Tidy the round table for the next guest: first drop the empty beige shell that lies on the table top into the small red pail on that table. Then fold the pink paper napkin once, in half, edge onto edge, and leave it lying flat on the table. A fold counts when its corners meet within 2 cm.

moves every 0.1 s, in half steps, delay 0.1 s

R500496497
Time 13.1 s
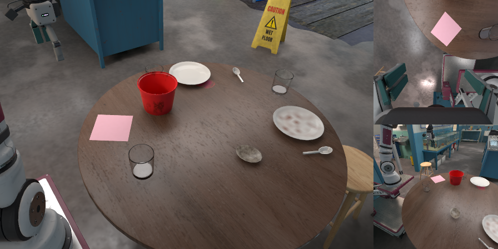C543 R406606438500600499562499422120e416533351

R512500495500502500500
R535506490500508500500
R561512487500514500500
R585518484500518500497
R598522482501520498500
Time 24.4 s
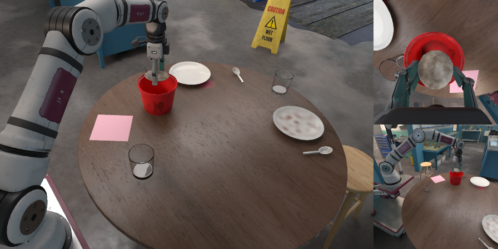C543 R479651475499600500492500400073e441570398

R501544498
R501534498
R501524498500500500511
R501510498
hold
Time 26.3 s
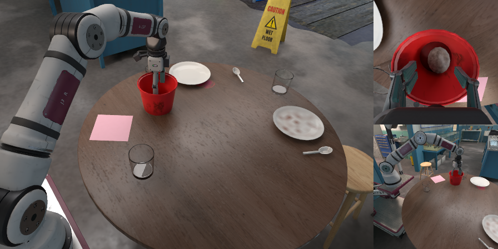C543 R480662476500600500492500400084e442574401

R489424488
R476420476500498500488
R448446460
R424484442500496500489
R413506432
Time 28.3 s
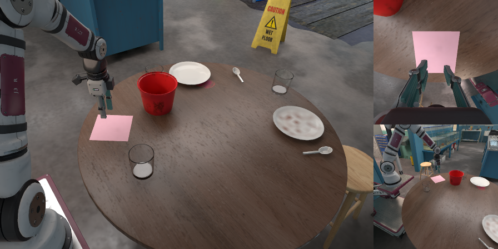C543 R435666442500600500499500400037e418546378

R515546497
R518552497
R514550496
R507540498
R501530498
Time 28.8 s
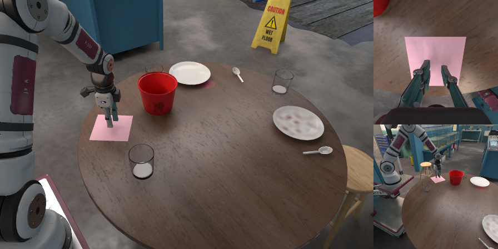C543 R438680442500600499499499400025e421552385

R501520498
R500510497
R500502497
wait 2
R500502497500500500496
hold
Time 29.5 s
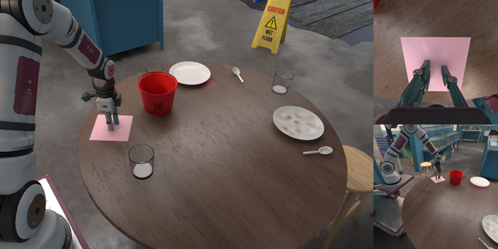C543 R439684442500600500499500400025e422555388

hold
hold
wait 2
R500496497
R500488497
R500482497
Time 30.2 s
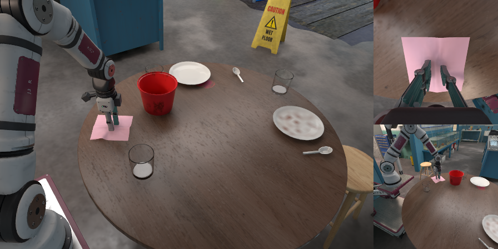C543 R439683442500600499500499400021e422554388

R498484499
R498490499501500498533
hold
hold
hold
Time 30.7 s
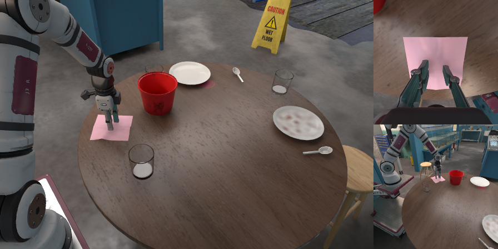C543 R439681442501600500499500400053e421553387

hold
hold
R501500498
R501508498
R500512497
R500508497
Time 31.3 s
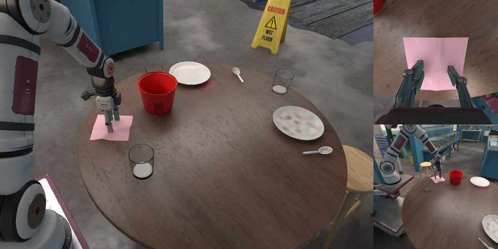C543 R439683442501600500500500400054e421554388

R500502497
hold
hold
R498500496
R500500494502500501496
R500500494
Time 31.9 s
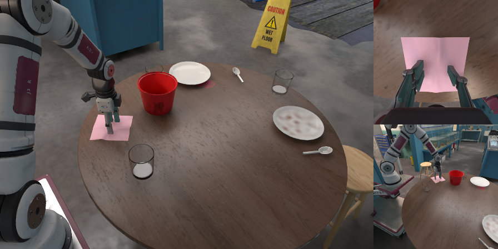C543 R439684442501600500500500400054e421555388

R500500494500500500492
R500500494
R500500494502500501497
hold
hold
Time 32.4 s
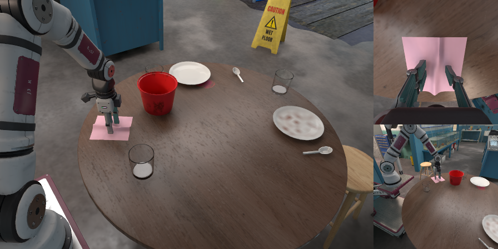C543 R439684441500600500500500400044e422554387

hold
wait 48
R500502494
R499502492500500500495
R501500490
R499502492500500500495
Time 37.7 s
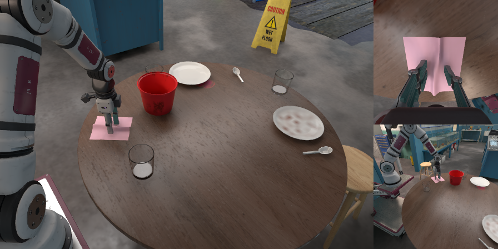C543 R439684440500600500500500400039e422554387

R501502493
R501502493500500500497
R499502492
R499502492500500500495
R501502490
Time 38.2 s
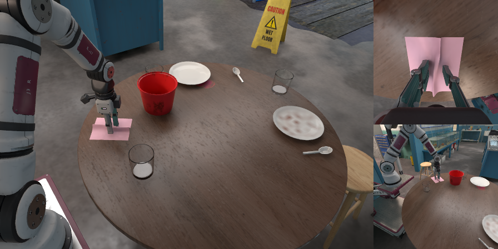C543 R439684439500600500500500400029e422553387

R501502490500502500494
R501502487
R499502489500500500492
R501502487
R501502487500500500495
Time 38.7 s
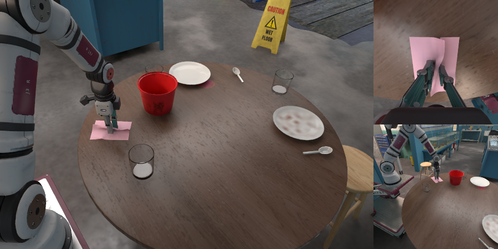C543 R438684437500600500500500400013e422553386

R501500487
R501498487
hold
hold
hold
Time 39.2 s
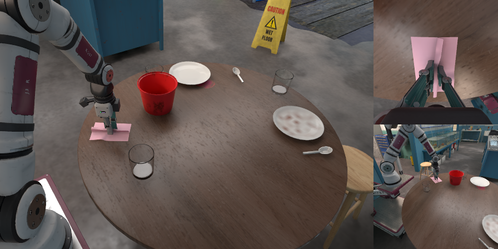C543 R439684435500600500500500400008e422552385

R500496497500500500495
hold
hold
hold
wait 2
R500488497490500499500
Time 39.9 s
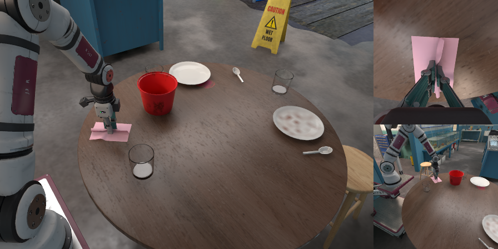C543 R439684435500600500500500400002e422552385

R501478498477500499500
R500472500469500499500
R498468499465500501500
R500468497463500500500
R500468497463500500500
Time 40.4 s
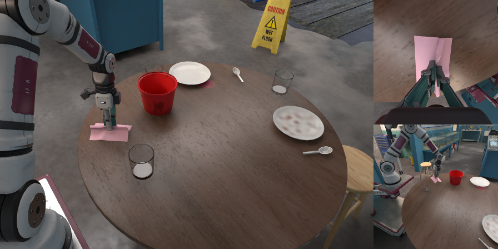C543 R439679435500598479500479402002e420556389

R500470497462500498500
R500472497462500498500
R498478499463500500500
R500486500463500500500
R500494503463500500500
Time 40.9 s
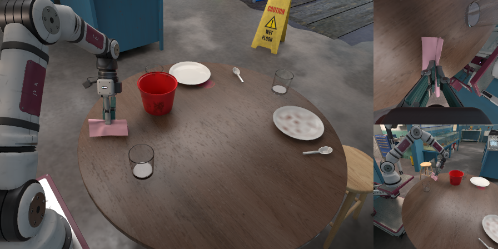C543 R439672436500585447500447415002e419568400

R500500506466500500500
R499506510473500500500
R500512516480500501500
R500514518487500499500
R500516521493500499500
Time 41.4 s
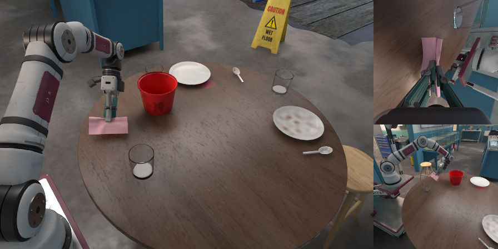C543 R439673439500566425500425434002e421589412

R500514524
R502512525
R500510527
R498510527
R497512524
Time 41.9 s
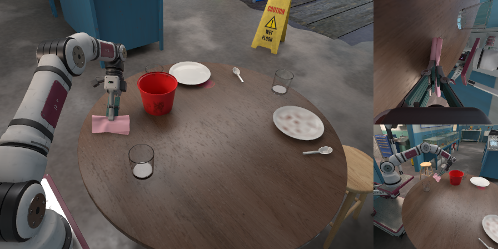C543 R439677446500564423500423436002e422599415

R499514520
R500516516
R501514511
R500506506
R500500500
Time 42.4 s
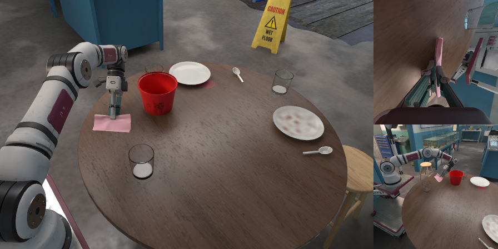C543 R439682452500564423500423436002e424610418

hold
R500496497
R500496497503500500500
R500490494516500500500
R499484492528500501511
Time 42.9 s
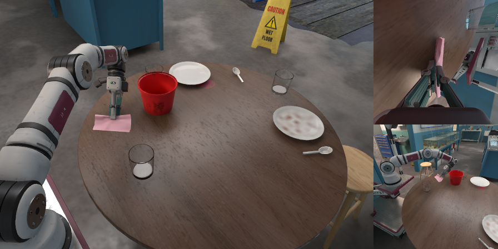C543 R439682452500565424500424435002e424611418

R498484490537500500500
R499492492540500500515
R499492489538500502500
R499492489537500500509
R500492494533500499500
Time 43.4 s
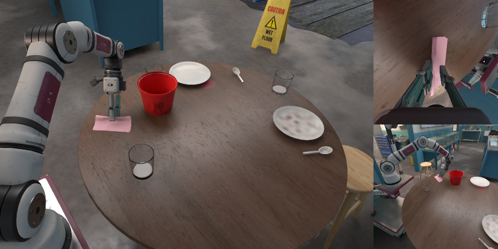C543 R439681450500585447500447415018e421582409

R499494502524500500505
R499496510518500500500
R501496517513500501504
R502496523510500501500
R499496526510500501504
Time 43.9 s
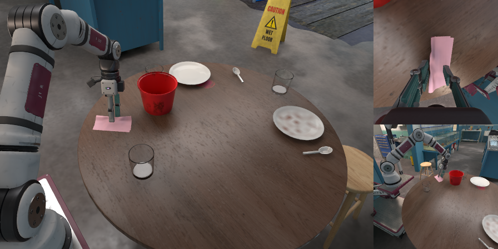C543 R439681452500595468500468405035e420571402

R498498527514500499500
R500500527518500500500
R500502518524500500500
R501504511530500499500
R499508502531500501500
